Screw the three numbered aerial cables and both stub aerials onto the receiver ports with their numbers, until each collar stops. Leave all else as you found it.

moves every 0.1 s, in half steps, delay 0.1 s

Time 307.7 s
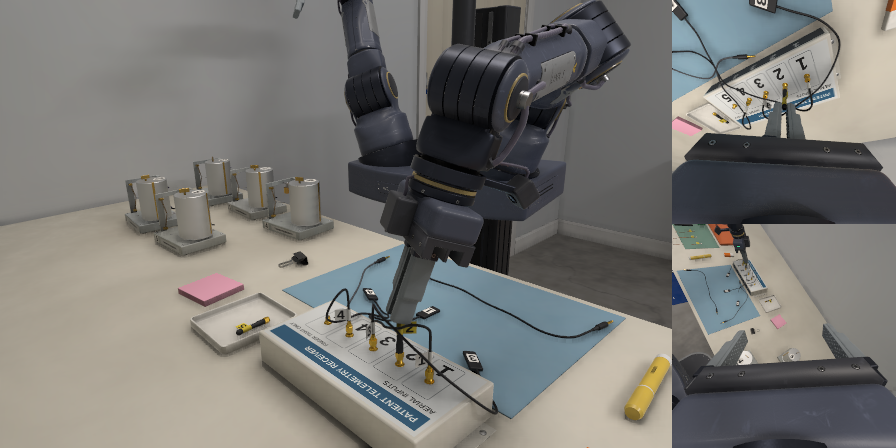C518 R468473503489559420410460483110e514453616 L513565360469595496513500401006e582501422

L499500502500478500500
L500498500498436499500e506456510
L503496499500404500500
L504496500500388500500
L504498500500386500500
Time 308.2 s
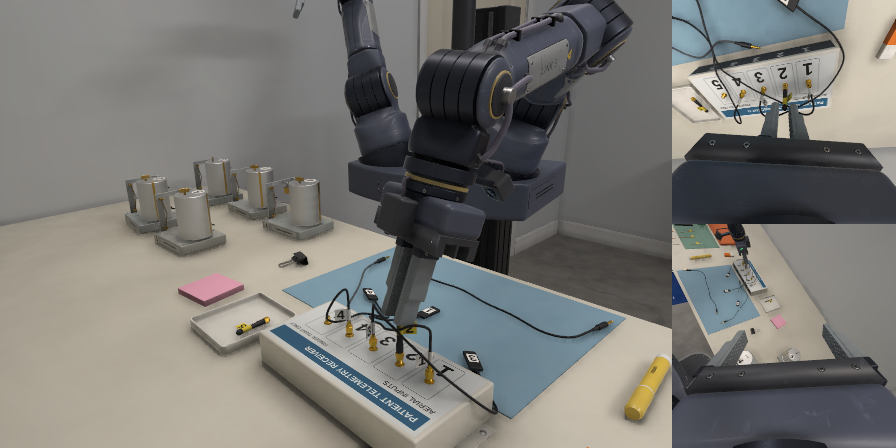C518 R468473504489559420410460483110e514453616 L512565360473595485550500413014e582494424

L502498501500382500500
L504498500500378500500
L504498500500378500500
L504498502500386500493
L503496504498426499500
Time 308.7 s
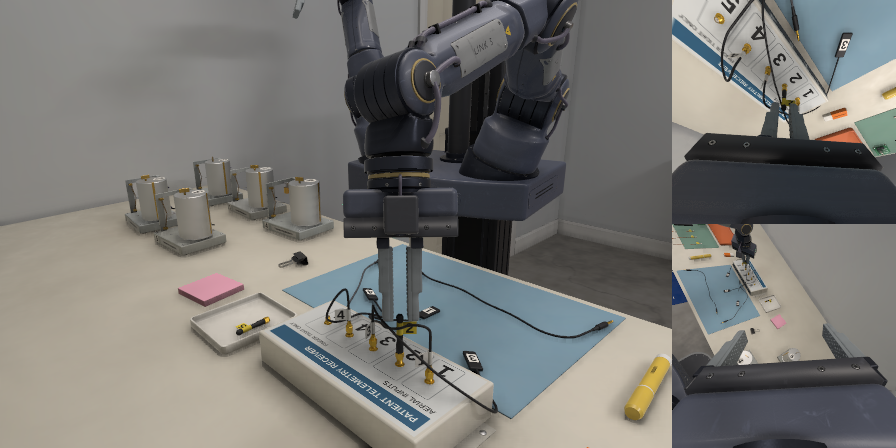C518 R468473504489559420410460483110e514453616 L513565360504595470599500514014e562491433

L503498504498470499500
L504498502500494500500
L502500501500512500500
L500500500500554500500
L500500500502596501500e569466483
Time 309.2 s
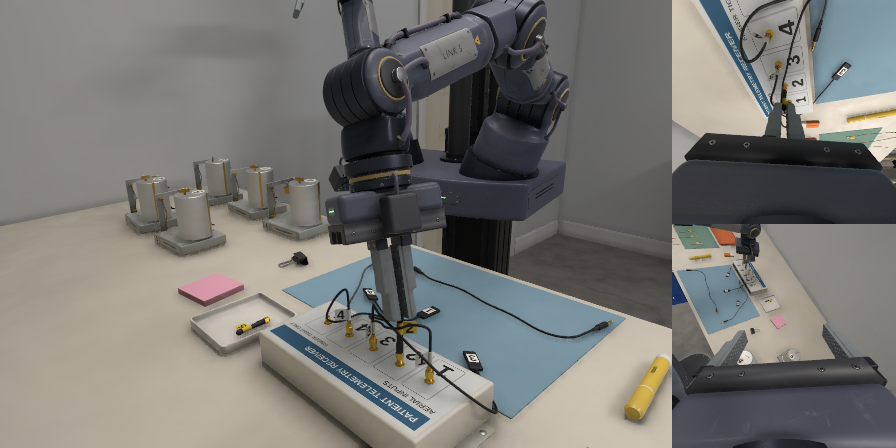C518 R468473504489559420410460483110e515453617 L513565360511595471594500533006e560493433

L500500500502616501497
L499500502500620500500
L498500504500620500500
L498500504500616500500
L498500504500616500500
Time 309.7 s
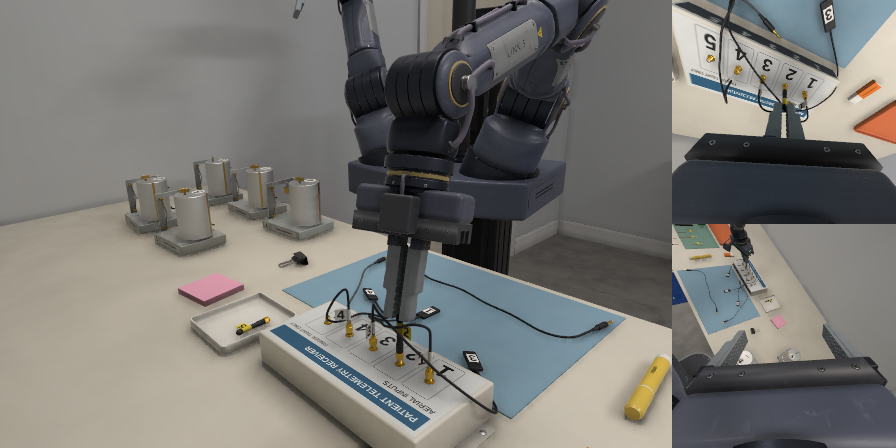C518 R468473504489559420410460483110e514453616 L513565360481595476579500439006e578489428

L498500504500614500508
L498500504500576500500
L498500504499532502500
hold
L504498502
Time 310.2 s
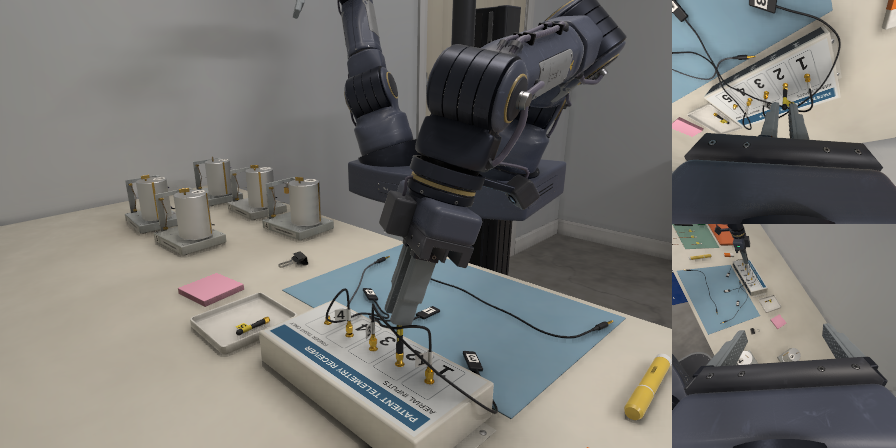C518 R468473503489559420410460483110e514453616 L512565361469595496514500401014e580499423

hold
hold
hold
L500498500501452498500
L501498498501406498500
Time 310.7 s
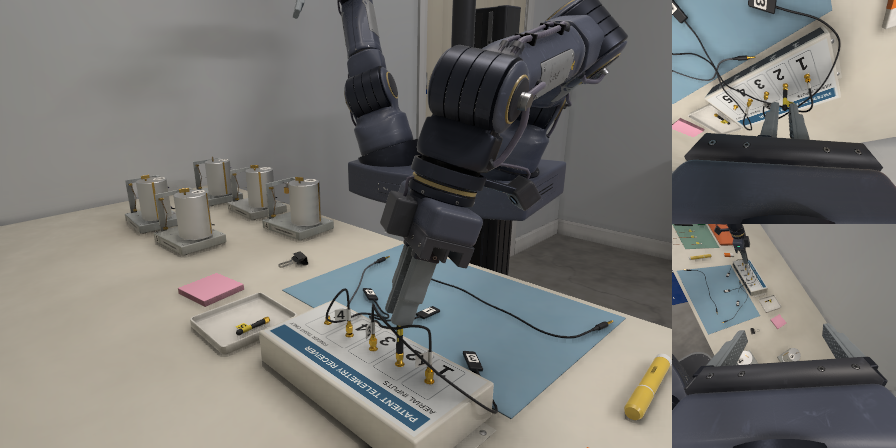C518 R468473503489559420410460483110e514453616 L513566360469595495518500402014e581499423

L502496501500388500500
L504498502499386502500
L504498500500384500500
L503498499500380500500
L502498501500378500500
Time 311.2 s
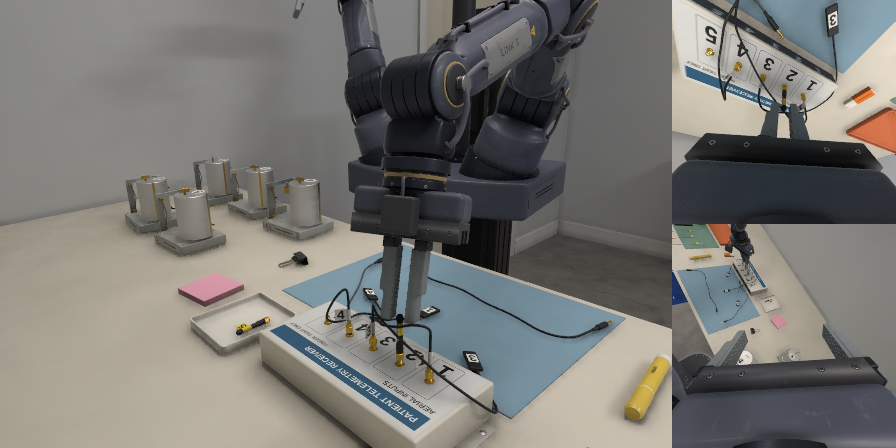C518 R468473504489559420410460483110e514453616 L513565360492595470597500476014e570487431

L504498502498380499493
L504496502498416499500
L501498503500458500500
L504498502500490500500
L501500503500508500497
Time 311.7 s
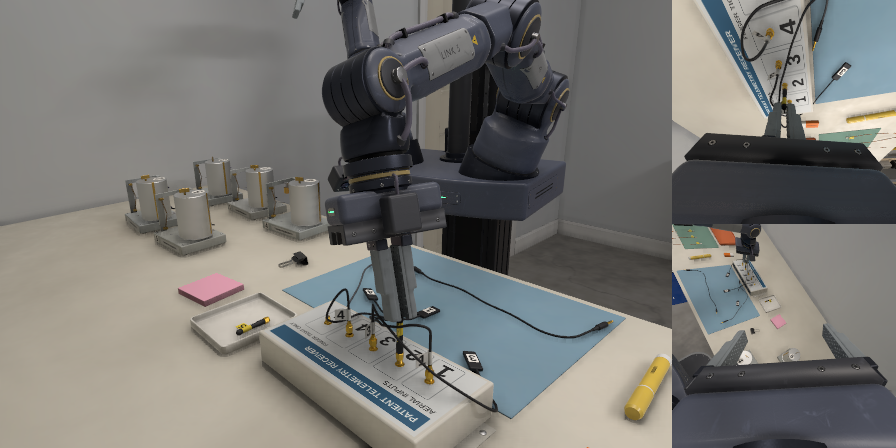C518 R468473504489559420410460483110e514453616 L514565360512595471593500537007e558493434

L502500501500546500500
L499500502500590500500
L499500502500614500500
L498500504502622501500
L498500504502618501500
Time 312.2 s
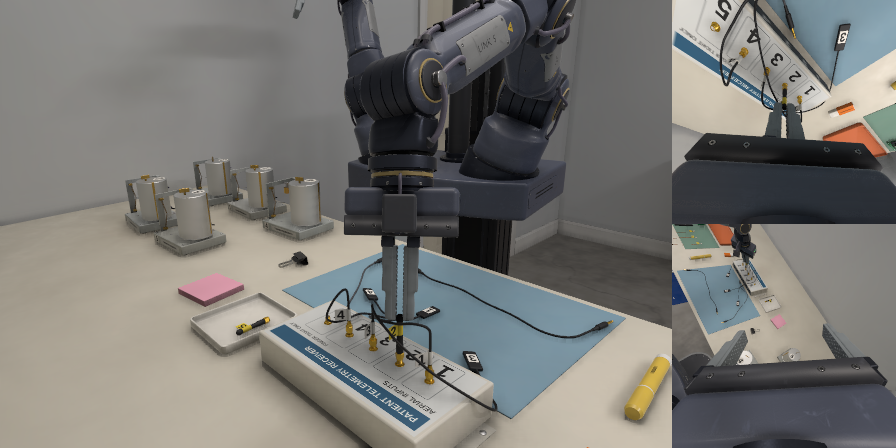C518 R468473504489559420410460483110e514453616 L513565360491595470596500472006e568486432

L498500504500618500500
L498500504500616500500
L500500504500614500508
L500500504500588500500
L501500503500546500500
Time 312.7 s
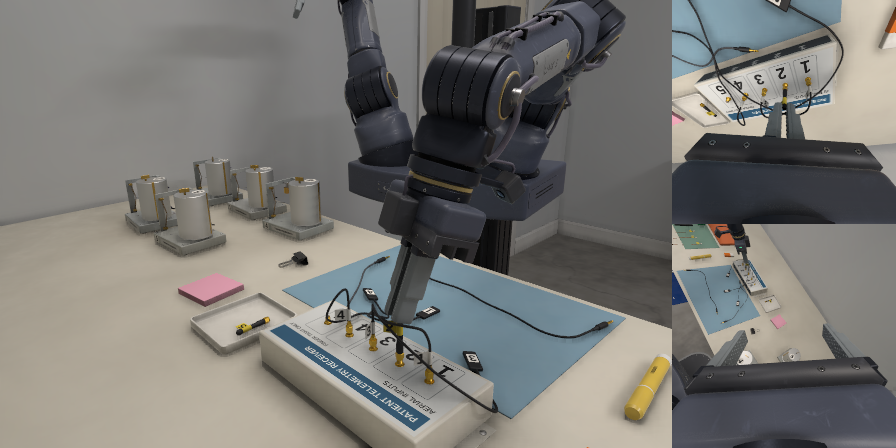C518 R468473503489559420410460483110e514453616 L513565360469595493523501403006e580495424

hold
L501500503498498499500
L502498501498464499500e514480503
L503498499500422500500
L503498499500394500500
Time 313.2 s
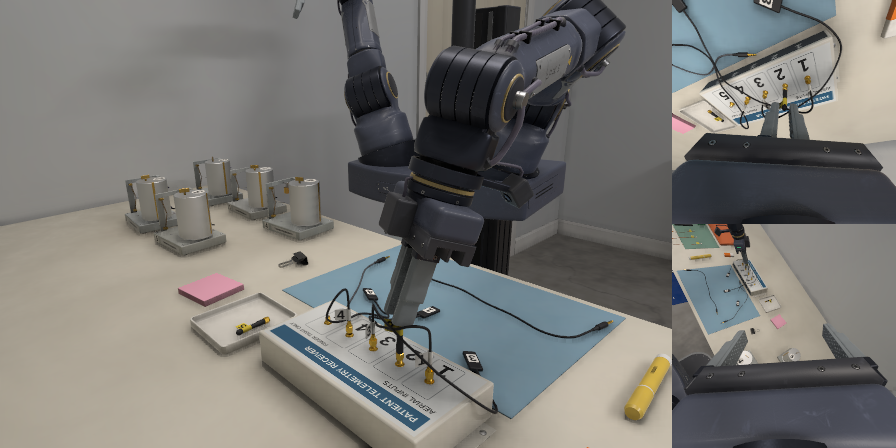C518 R468473503489559420410460483110e514453616 L513566360470595491529500404014e580497424

L502496501500384500500
L503496499500384500500
L503498499500382500500
L504498500500380500500
L504498502498378499500
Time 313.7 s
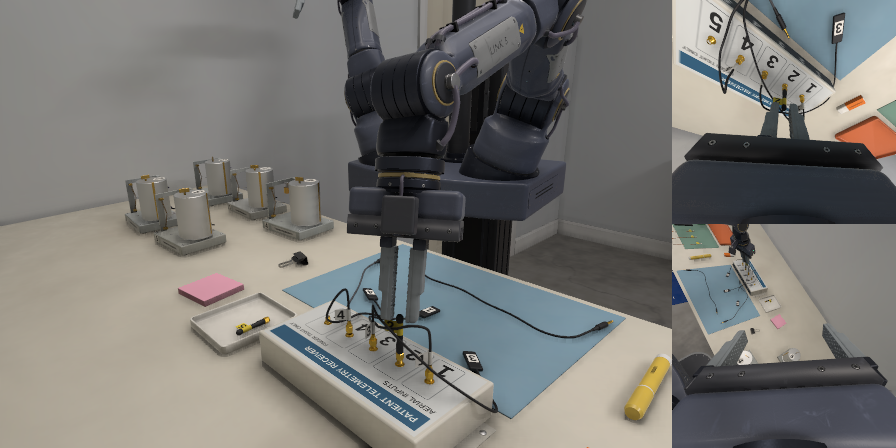C518 R468473504489559420410460483110e514453616 L513565360493595470598500478014e571486431

L504498502498398499492
L501498503498442499500
L504498502500480500500
L504498502500500500500
L502500501500528500500
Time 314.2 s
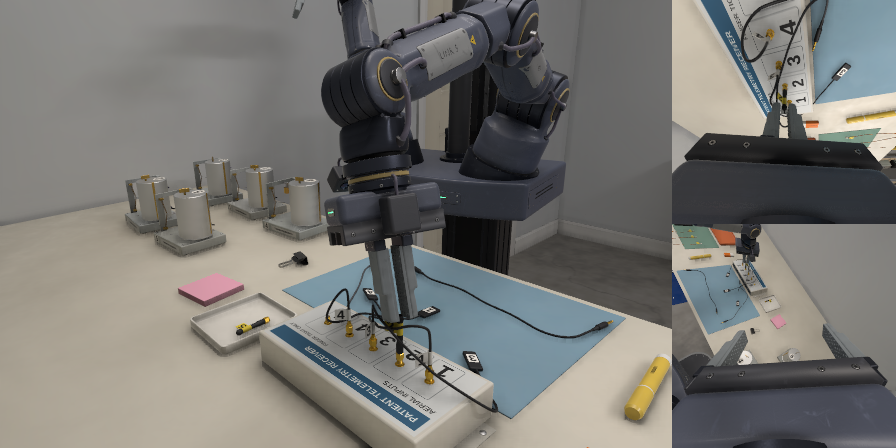C518 R468473504489559420410460483110e515453616 L513565360512595471593500537007e557493435

L500500500500574500500e554466486
L499500502502606501500
L499500502502620501500
L499500502500618500500
L498500504500618500500
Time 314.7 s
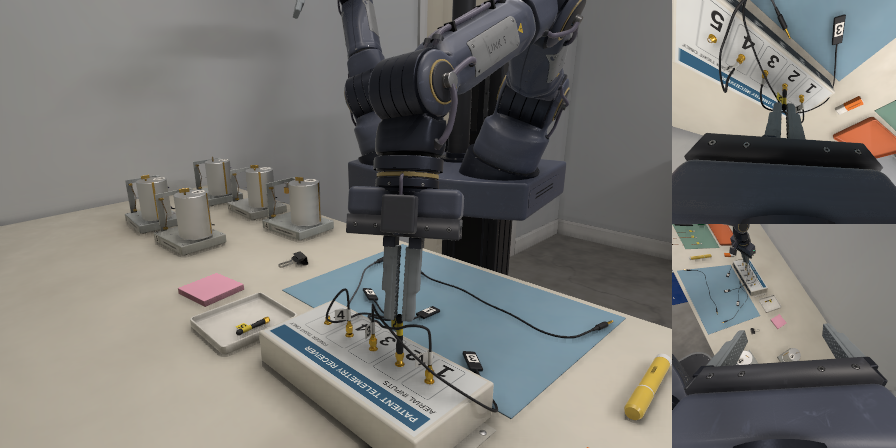C518 R468473504489559420410460483110e514453616 L513565360487595472591500458007e571486431

L498500504500614500500
L498500504500614500500
L498500504500602500507
L500500504500566500500
L500500504500526500500
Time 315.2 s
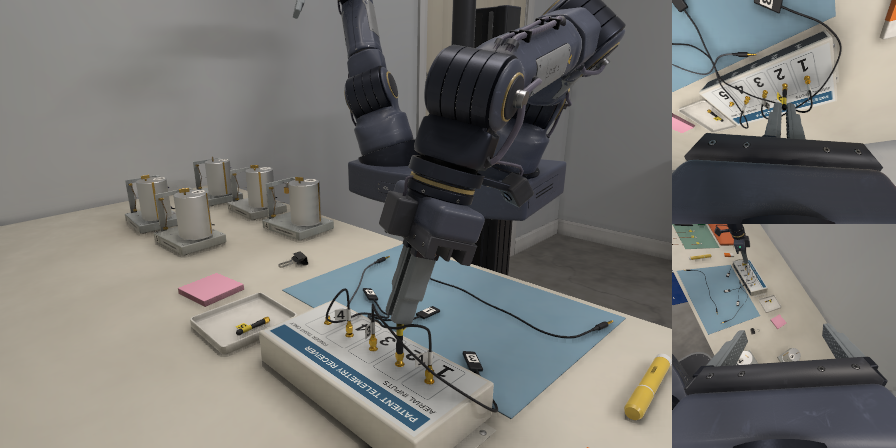C518 R468473503489559420410460483110e514453616 L513565360469595495516500401007e580497424

L499500502500502500500
L500498500500480500500
L500496500500438500500
L502496501500402500500
L504498500500388500500e483448525
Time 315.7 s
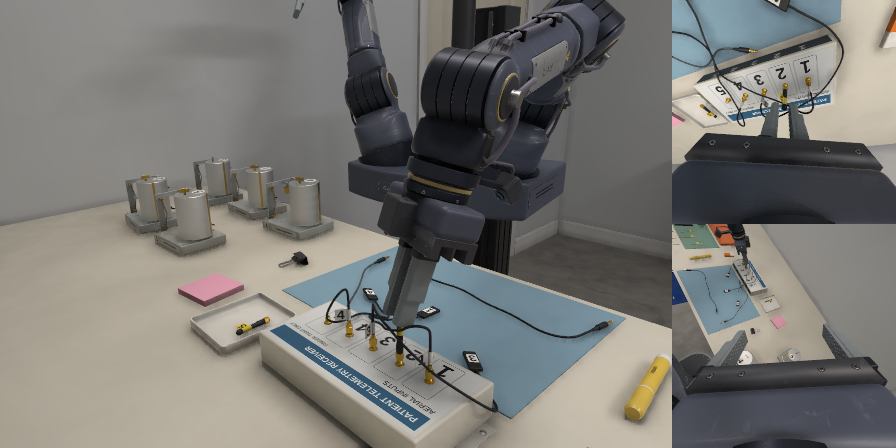C518 R468473503489559420410460483110e515453617 L513565360473595485549500413014e580492426

L504498500500384500500
L503498499500382500500
L503496499498380499500
L504498500498380499500
L504498502500386500493
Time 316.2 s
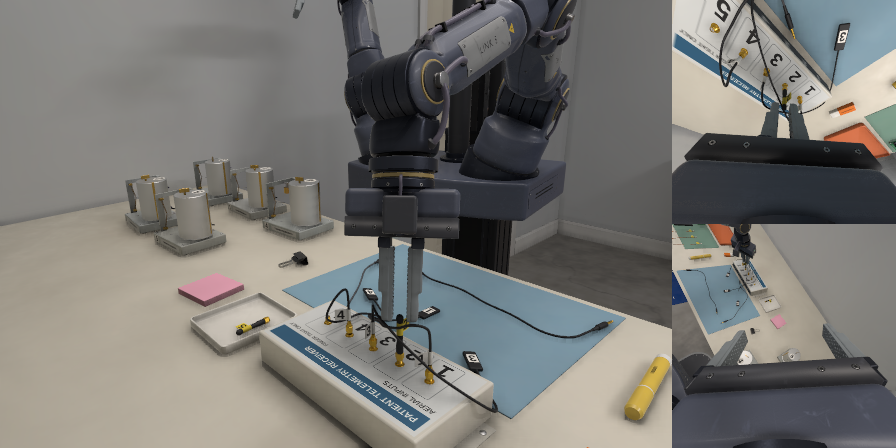C518 R468473504489559420410460483110e514453616 L513565360497595469600500491014e568486432

L503498504500428500500
L503500504500474500500
L504498502
hold
L502500501500500500500
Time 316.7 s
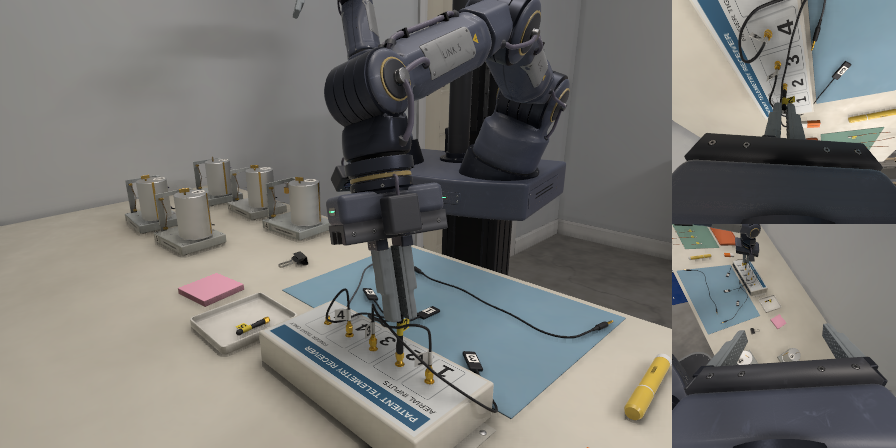C518 R468473504489559420410460483110e515453617 L514565360511595471594500534007e558492435

hold
L501500503500500500497
hold
hold
L500500500500548500500e536478491
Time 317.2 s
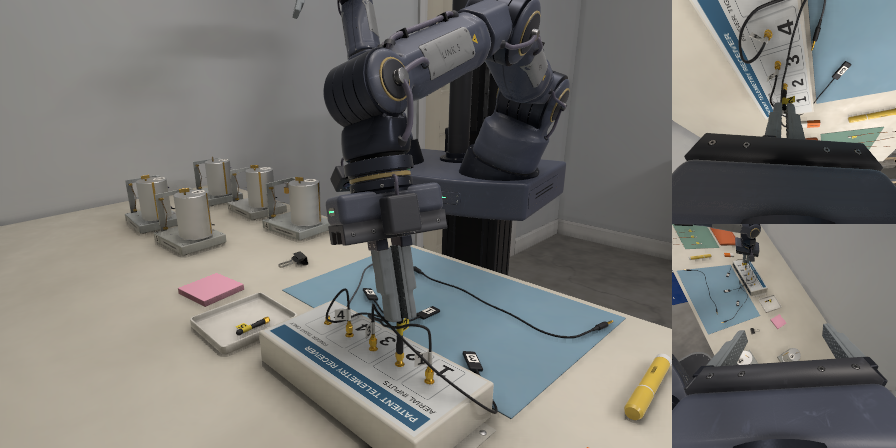C518 R468473504489559420410460483110e514453616 L514565360511595471594500534006e558492435

L500500500500598500500
L499500502502618501500
L499500502502620501500
L498500504500618500500
L498500504500616500500
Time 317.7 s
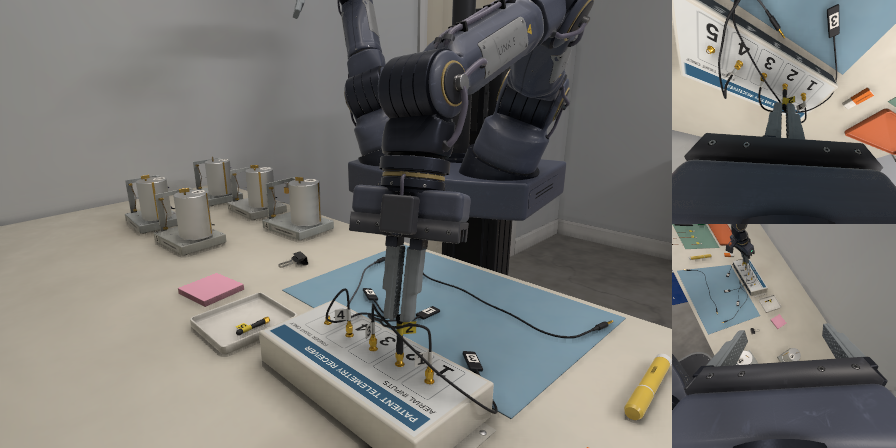C518 R468473504489559420410460483110e514453616 L513565360483595474585500447006e573486430

L498500504500614500500
L498500504500610500508
L500500504500580500500
L501500503500540500500
L501500503500508500500
